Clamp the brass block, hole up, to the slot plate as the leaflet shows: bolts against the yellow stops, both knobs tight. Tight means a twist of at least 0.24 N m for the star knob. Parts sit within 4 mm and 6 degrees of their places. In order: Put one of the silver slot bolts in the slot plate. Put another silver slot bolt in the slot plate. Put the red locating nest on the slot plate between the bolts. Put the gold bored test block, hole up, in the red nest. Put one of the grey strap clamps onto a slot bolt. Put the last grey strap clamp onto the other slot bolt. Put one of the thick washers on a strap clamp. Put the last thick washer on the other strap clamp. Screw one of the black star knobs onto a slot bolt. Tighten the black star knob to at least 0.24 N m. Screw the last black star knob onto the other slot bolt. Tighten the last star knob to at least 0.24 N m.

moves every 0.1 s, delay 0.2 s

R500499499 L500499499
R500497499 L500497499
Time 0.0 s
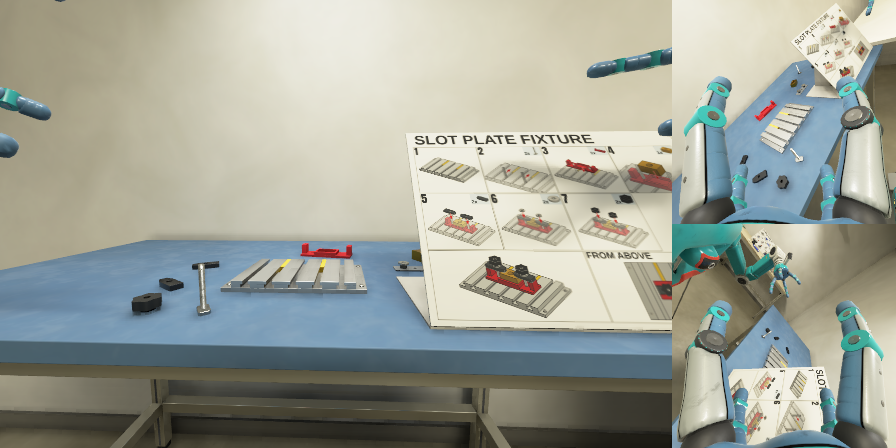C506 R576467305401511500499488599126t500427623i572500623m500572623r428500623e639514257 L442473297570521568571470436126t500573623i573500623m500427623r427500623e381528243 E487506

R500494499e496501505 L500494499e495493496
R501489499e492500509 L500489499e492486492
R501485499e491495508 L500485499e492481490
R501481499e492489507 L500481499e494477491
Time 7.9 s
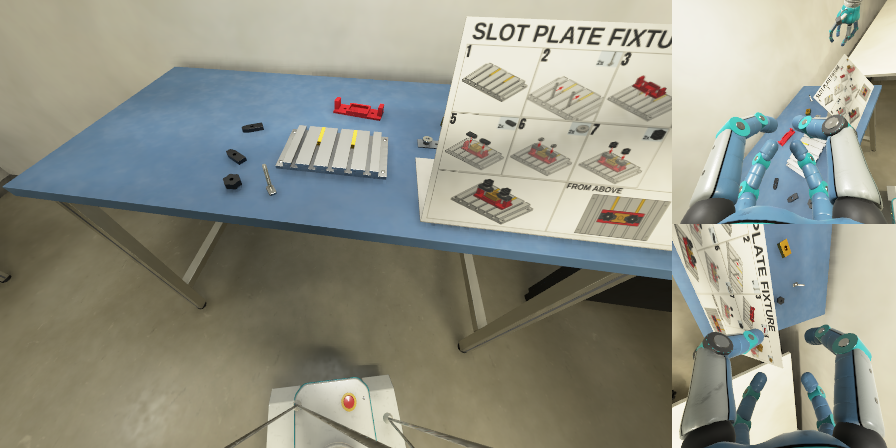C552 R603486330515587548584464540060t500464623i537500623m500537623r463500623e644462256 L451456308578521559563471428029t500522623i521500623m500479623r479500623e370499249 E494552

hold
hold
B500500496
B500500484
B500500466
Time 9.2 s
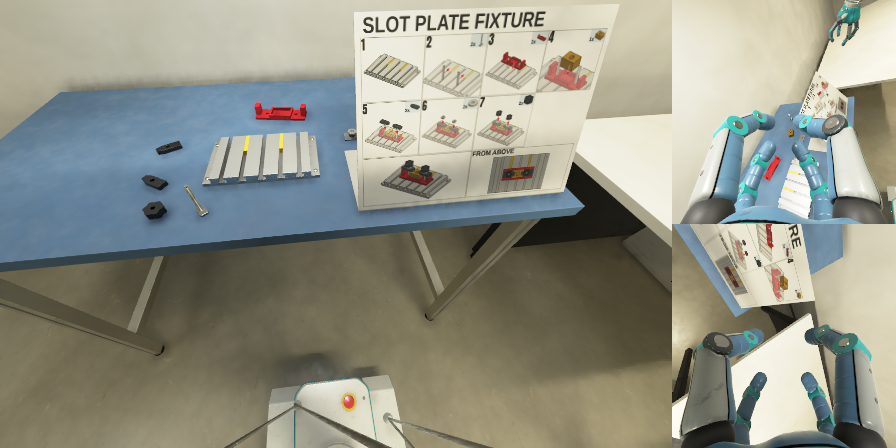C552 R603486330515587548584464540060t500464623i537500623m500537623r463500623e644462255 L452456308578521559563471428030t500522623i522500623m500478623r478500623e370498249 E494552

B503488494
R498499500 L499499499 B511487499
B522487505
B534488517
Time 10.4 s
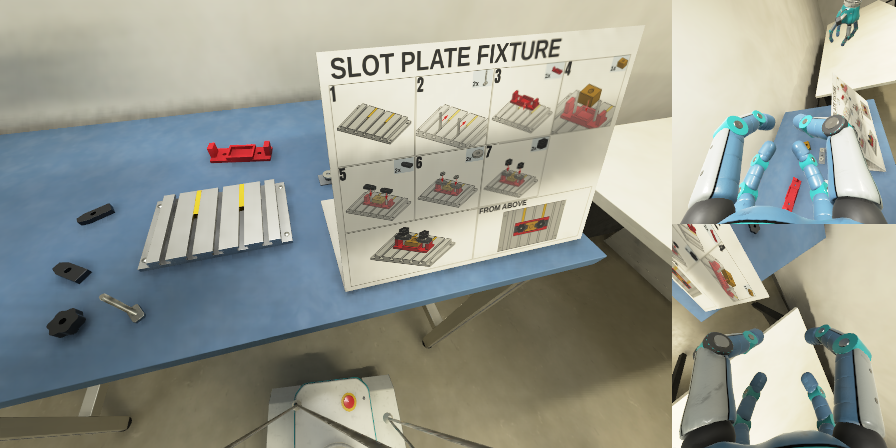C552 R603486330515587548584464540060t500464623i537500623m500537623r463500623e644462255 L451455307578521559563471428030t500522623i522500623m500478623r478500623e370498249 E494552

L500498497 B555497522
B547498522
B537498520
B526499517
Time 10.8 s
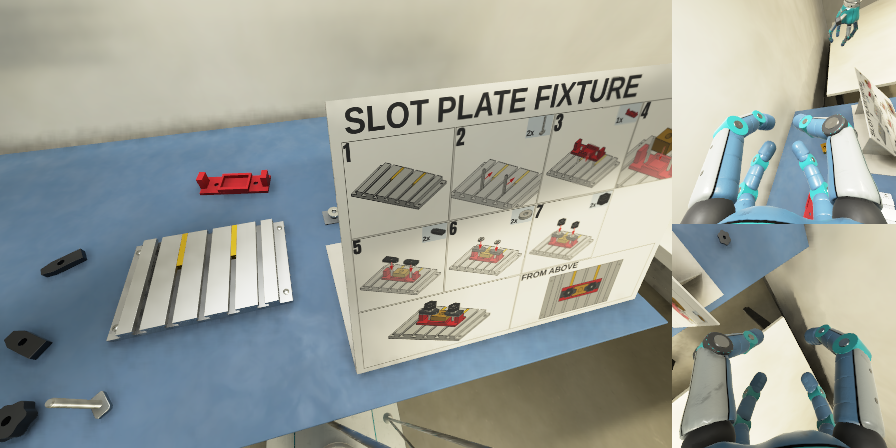C552 R603486330515587548584464540060t500464623i537500623m500537623r463500623e644462255 L451456307578521559563470428030t500522623i522500623m500478623r478500623e370498248 E494552

R501497495 B514499515
B505499515
B501500518
R500498498 B500500527
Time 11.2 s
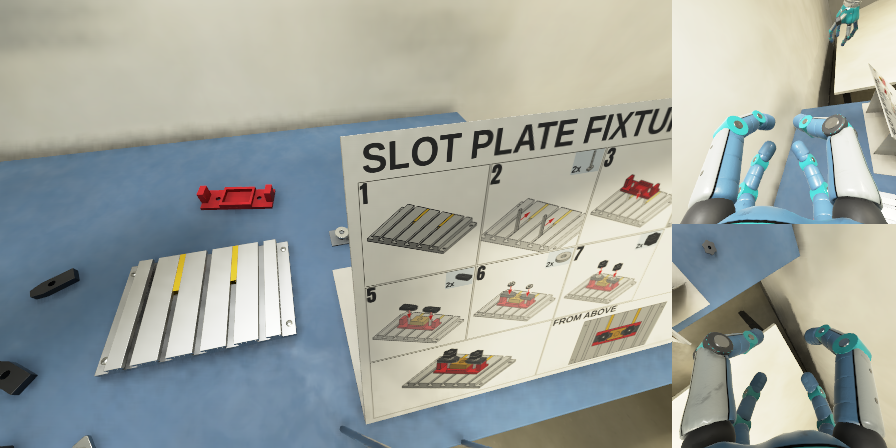C552 R603486330515587548584464540060t500464623i537500623m500537623r463500623e644462255 L451455307578521559563470428030t500522623i522500623m500478623r478500623e369498248 E494552

B499501539
R499500502 B499502551
L499499499 B499503560
R499499500 B500504567
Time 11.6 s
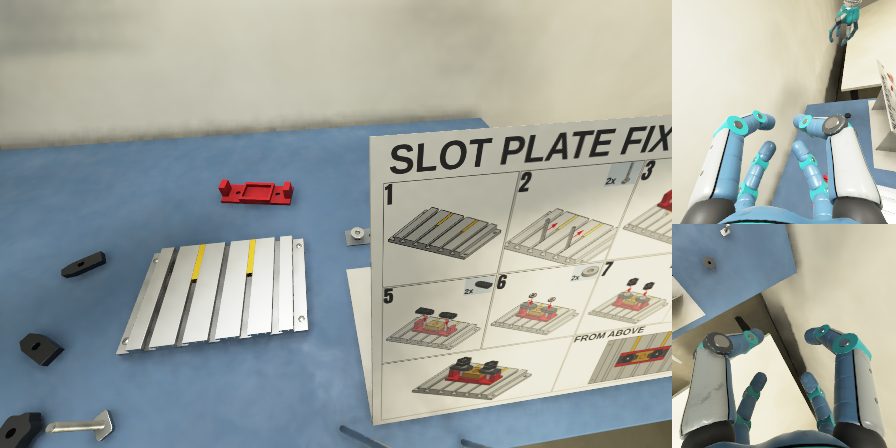C552 R603486330515587548584464540060t500464623i537500623m500537623r463500623e644462256 L451455307578521559563471428030t500522623i522500623m500478623r478500623e369498249 E494552

B500506573
R499499501500499500500 B500507577
L499499500 B501509579
B501512576
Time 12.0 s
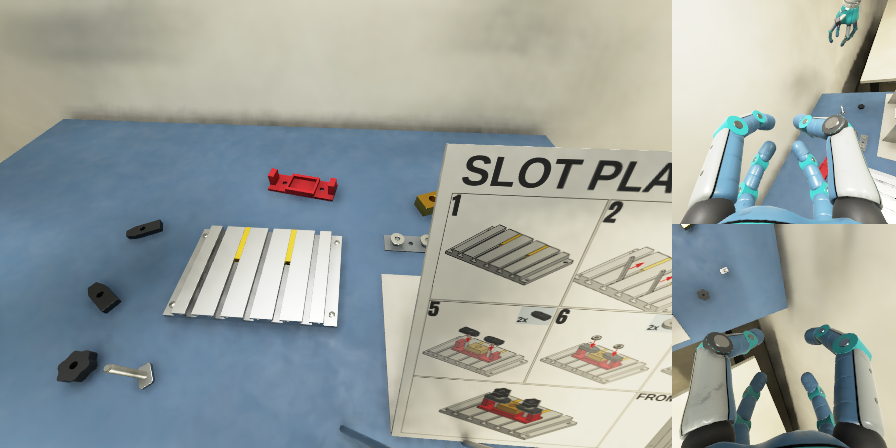C552 R603486330514587548584464541060t500464623i537500623m500537623r463500623e644462256 L451455307578521559563471428030t500522623i522500623m500478623r478500623e370498248 E494552

B501514568
B501515562
B501517554
R501498498 B502519544
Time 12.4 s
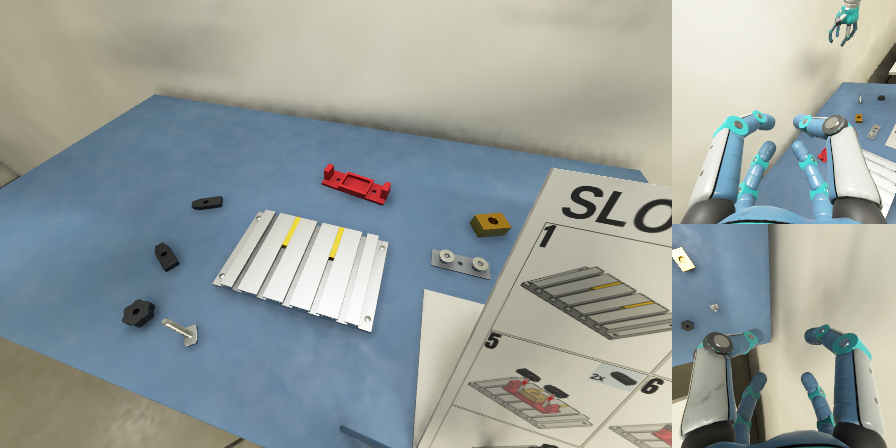C552 R602486330514587548584464541060t500464623i537500623m500537623r463500623e644462256 L451455307578521559563471428030t500522623i522500623m500478623r478500623e369498248 E494552

B503521534
R500499500 L500499501 B503522519
hold
R502499498
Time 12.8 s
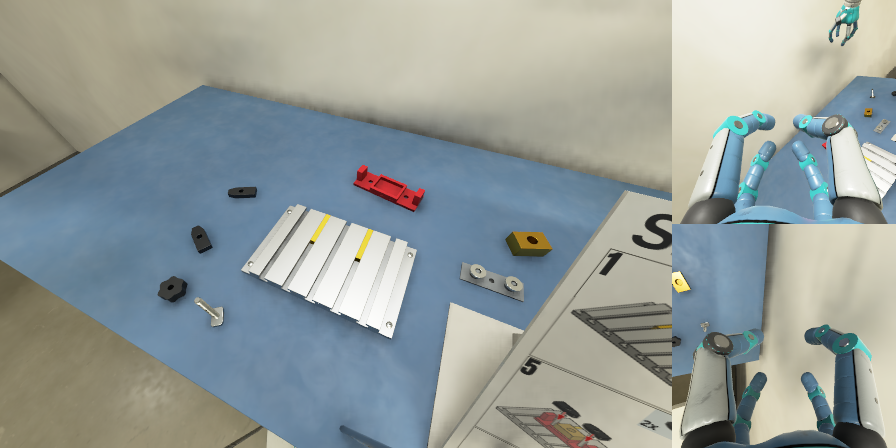C552 R603485330514587548584464541060t500464623i537500623m500537623r463500623e644462255 L451455307578521559563470428030t500522623i522500623m500478623r478500623e370498248 E494552

L501498497
hold
R500499500500501500500
hold
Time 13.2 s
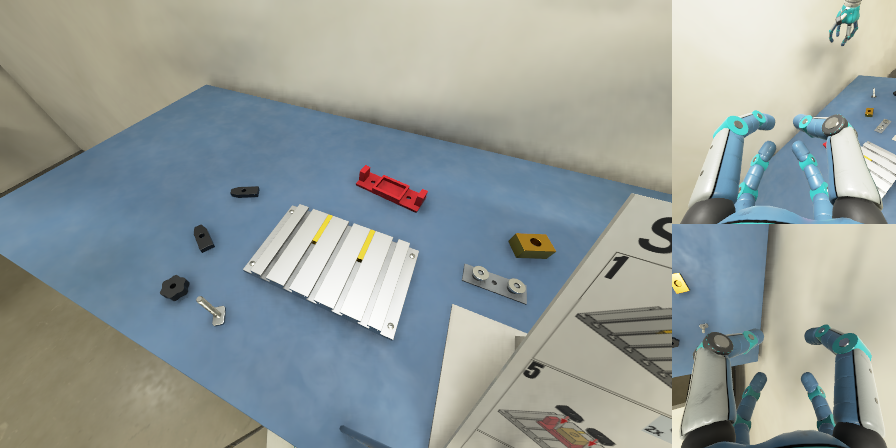C552 R603485330514587548584464541060t500464623i537500623m500537623r463500623e644462256 L451455307578521559563471428030t500522623i522500623m500478623r478500623e369498249 E494552

hold
hold
hold
hold
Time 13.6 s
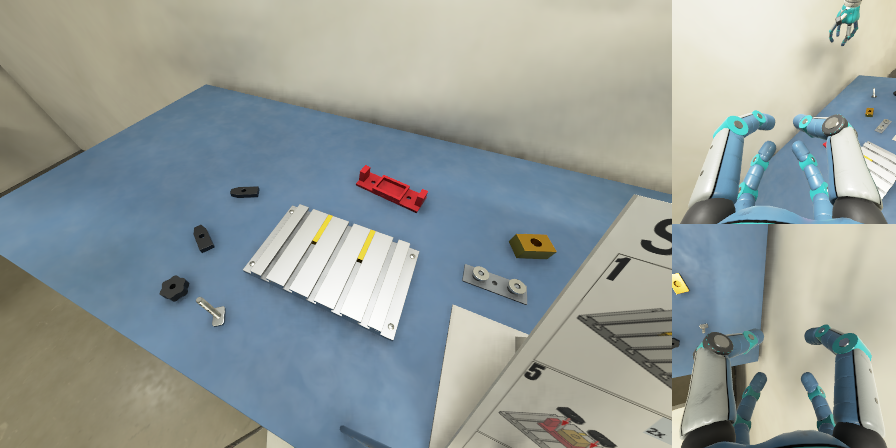C552 R603485330515587548584464540060t500464623i537500623m500537623r463500623e644462256 L451455307578521559563471428030t500522623i522500623m500478623r478500623e369498249 E494552

B500500500
L502502500499500500500
L505507499497500501500
L509515502494501503500
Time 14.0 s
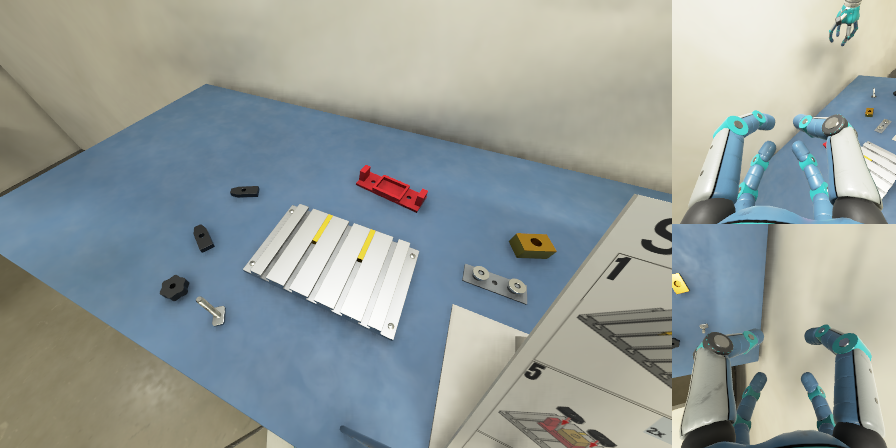C552 R603486330515587548584464540060t500464623i537500623m500537623r463500623e644462255 L451456308578521559563470428030t500522623i522500623m500478623r478500623e370498249 E494552

L513523505492502504500
R501499500 L517530504490502505500
L519537501488502507500
L521544499486502509500
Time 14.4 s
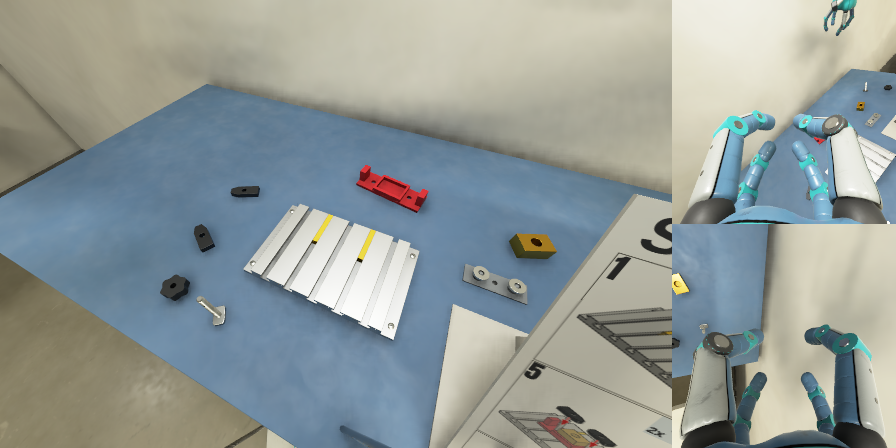C552 R603486330515587548584464540060t500464623i537500623m500537623r463500623e644462255 L457466309578532554563466430030t500522623i522500623m500478623r478500623e371499251 E494552

R500499499 L522550497484502510500
L522555494483502512500e508500511
L520558490483502514500e508498512
L518561485484502515500e510499512
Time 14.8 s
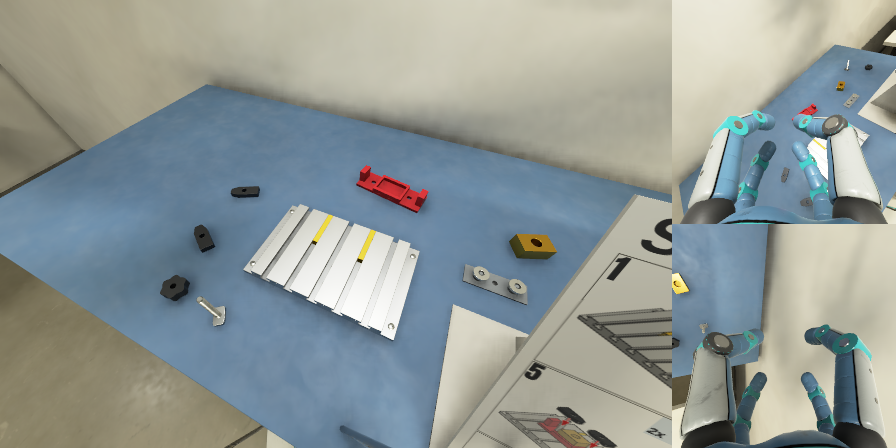C552 R603486330515587548584464540060t500464623i537500623m500537623r463500623e644462255 L466488308573554542566460437030t500522623i522500623m500478623r478500623e375500256 E494552

L515563480484502516500e510501511
L510563477485502518500e510501511
R499499500 L505561475486502519500e509500511
L500558472487502520500e510500511
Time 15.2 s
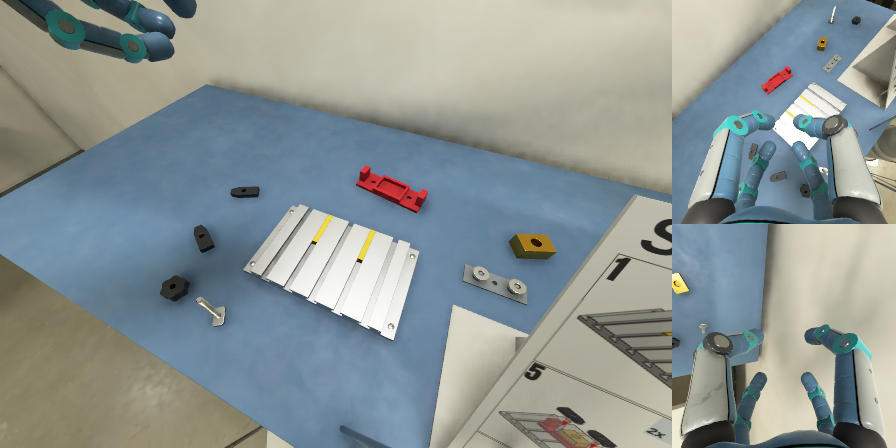C552 R603486330515587548584464540060t500464623i537500623m500537623r463500623e644462255 L472516301557578525574463444030t500522623i522500623m500478623r478500623e379500260 E494552

L495554471489502520500e510500510
L491549472491502519500e509499509
L488544473493502518500e507499508
L485538475494502517500e508499508
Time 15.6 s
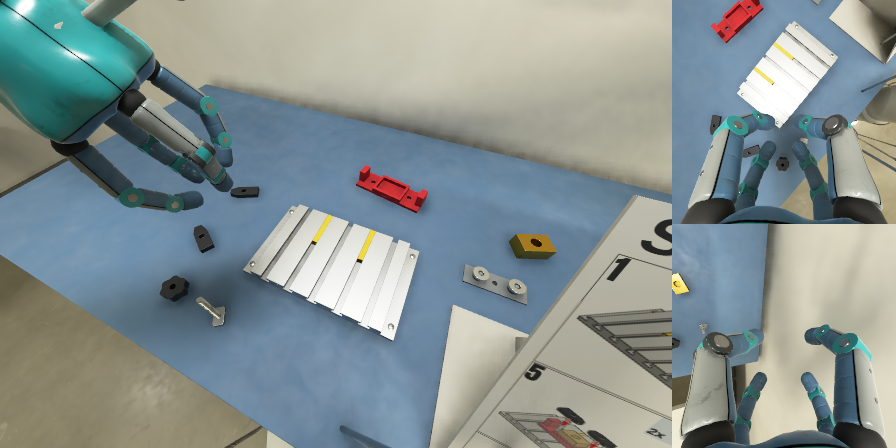C552 R603486330515587548584464540060t500464623i537500623m500537623r463500623e644462256 L470541289532594509582477447030t500522623i522500623m500478623r478500623e383500265 E494552

L484532478495501516500e507499507
L484525482497501514500e506499506
L486520484498502511500e505500504
L489514488498501509500e504500503
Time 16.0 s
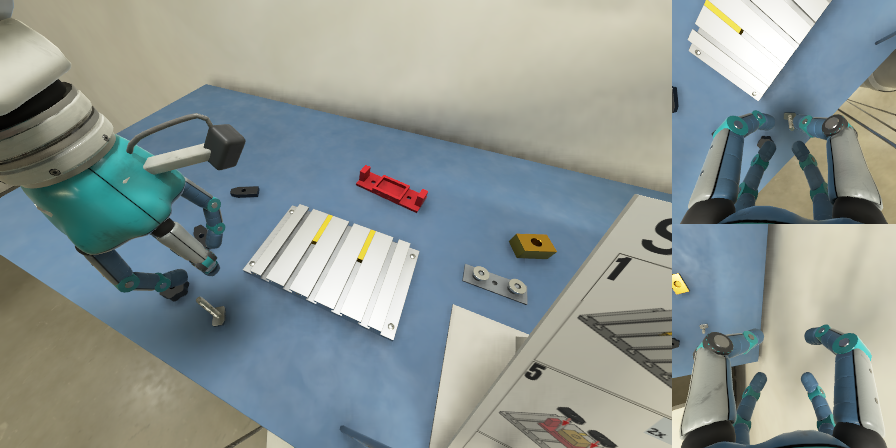C552 R603486330515587548584464540060t500464623i537500623m500537623r463500623e644462256 L462556279510600502584493447030t500522623i522500623m500478623r478500623e386499267 E494552

L492509492499501506500e503499502
L496504496
L498501498500500501500
hold
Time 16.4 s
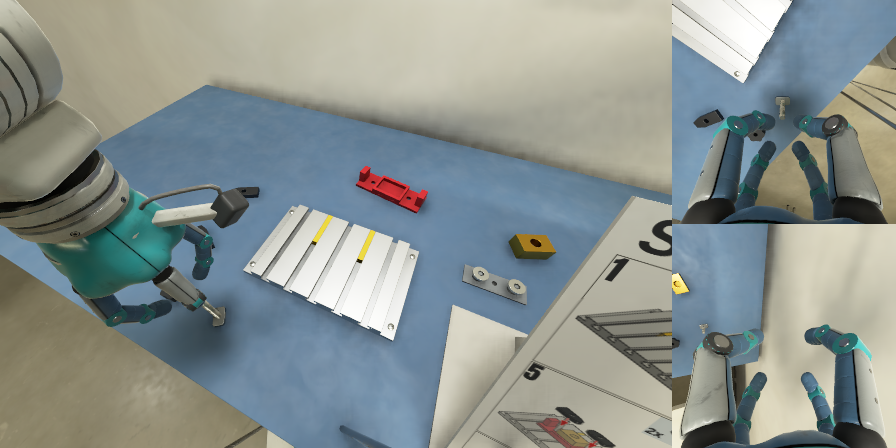C552 R603486330515587548584464540060t500464623i537500623m500537623r463500623e644462255 L459561276500600500584500446030t500522623i522500623m500478623r478500623e387499268 E494552

hold
L501503500t500498500i499500500m500501500r501500500
L501509501t500495500i495500500m500505500r505500500
L502516502500501500500t500495500
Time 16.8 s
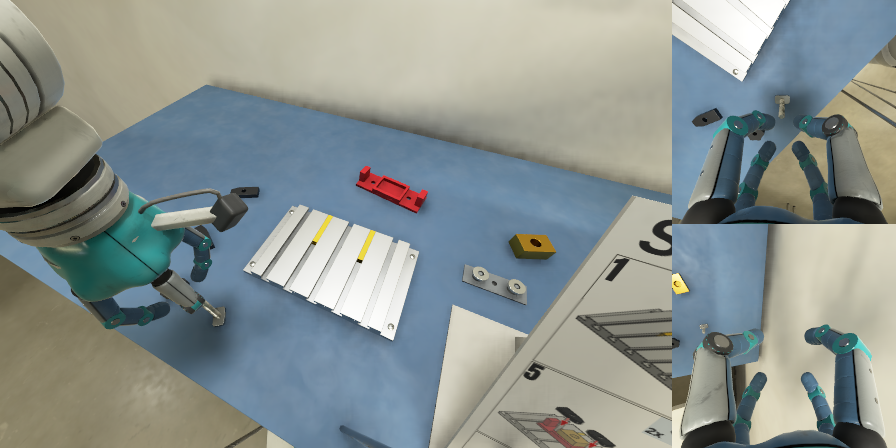C552 R603486330515587548584464540060t500464623i537500623m500537623r463500623e644462255 L459562276500600500584500446030t500522623i522500623m500478623r478500623e387500268 E494552

L502520502t500498499i498500499m500502499r502500499
L501521501t500495498i493500497m500507497r507500497
L500520499t500499500i499500500m500501500r501500500
L500519499t500495499i494500498m500506498r506500498
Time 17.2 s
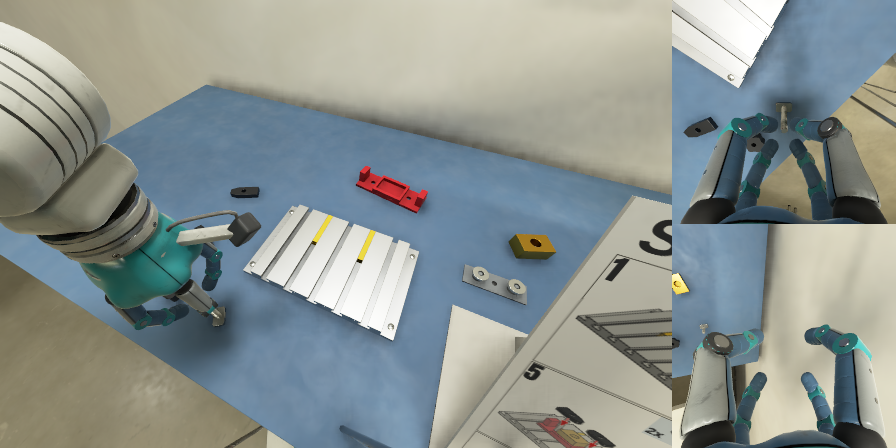C552 R603486330515587548584464540060t500464623i537500623m500537623r463500623e644462255 L459570277500600500584500445020t500517622i517500622m500483622r483500622e389504267 E494552

L500518499t500493496i489500495m500511495r511500495
L500515499t500489494i484500492m500516492r516500492
L500511500t500504502i505500503m500495503r495500503
L500506499i509500505r491500505
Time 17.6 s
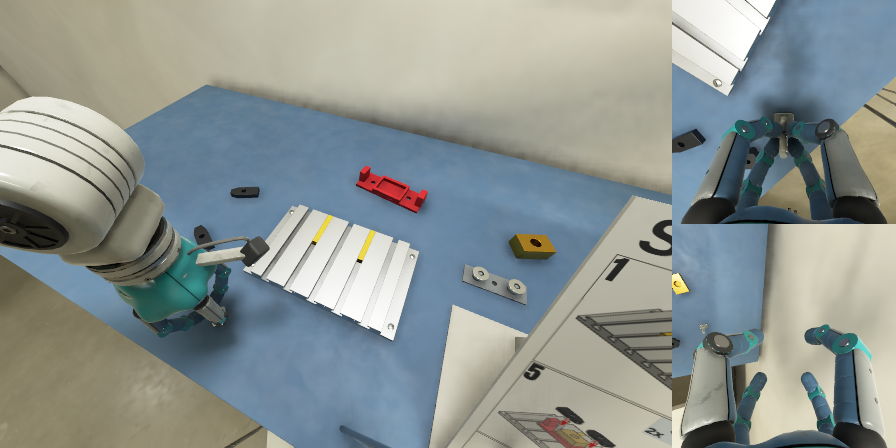C552 R603486330515587548584464540060t500464623i537500623m500537623r463500623e644462255 L459578277500600500584500445004t500510619i508500619m500492619r492500619e390507265 E494552

L500504499t500506503i506500503m500494503r495500503
Lt500496498i494500497m500506497r507500497
Lt500489495i485500492m500515492r515500492
Lt500497501i498500501m500502501r503500501
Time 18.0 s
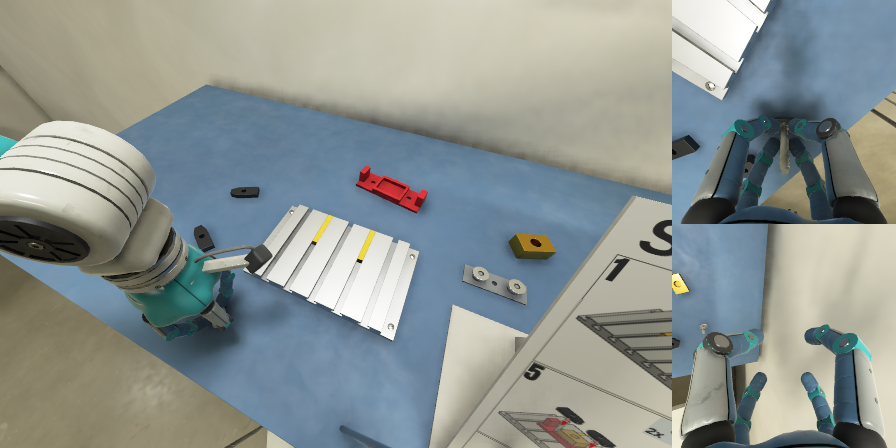C552 R603486330515587548584464540060t500464623i537500623m500537623r463500623e644462255 L459580277500600500584500445014t500515622i514500622m500487622r487500622e390508265 E494552

Lt500502503i506500503m500494504r494500503
Lt500501500i499500499m500499500r501500499
Lt500493496i488500494m500511494r512500494
Lt500488493i483500490m500517490r518500490
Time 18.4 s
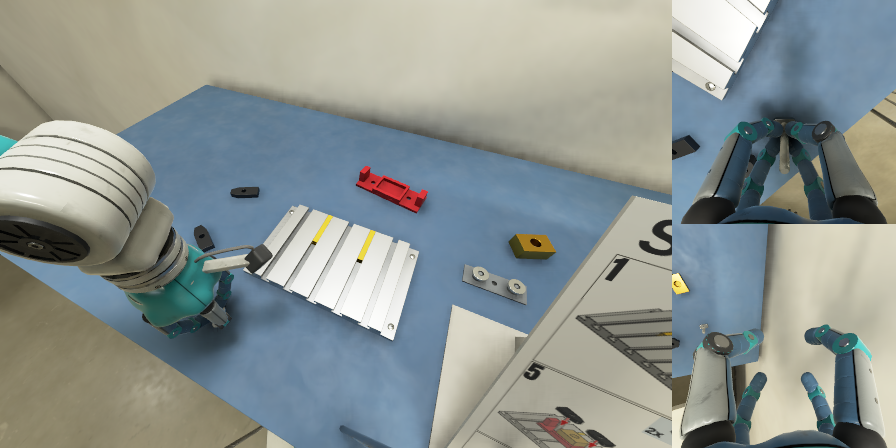C552 R603486330515587548584464540060t500464623i537500623m500537623r463500623e644462255 L459580277500600500584500445010t500512623i512500622m500488622r489500622e390508265 E494552

Lt500490495i486500492m500514492r515500492
Lm500512494
hold
hold
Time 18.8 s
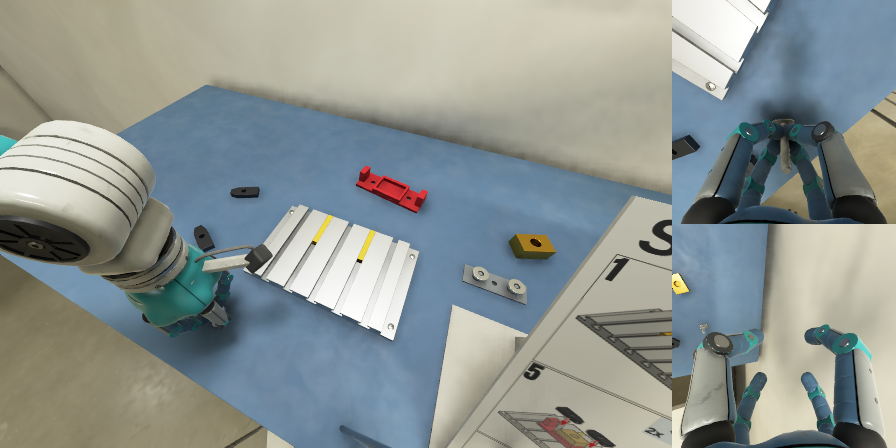C552 R603486330515587548584464540060t500464623i537500623m500537623r463500623e644462255 L459580277500600500584500445002t500509621i508500620m500493620r492500621e390508265 E494552

L500494500m500512493
L502488500500502500500
L510482501500509500500
L519479502500517500500
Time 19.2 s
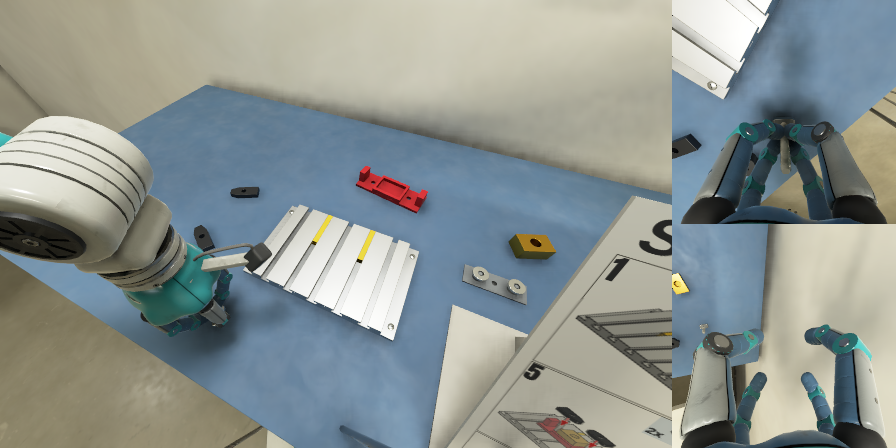C552 R603486330515587548584464540060t500464623i537500623m500537623r463500623e644462255 L460578277500600500583500444002t500509621i508500620m500493621r492500621e390507265 E494552

L528484504500525500500
L532492504500529500500
L531500503500528500500
L528504503500525500500
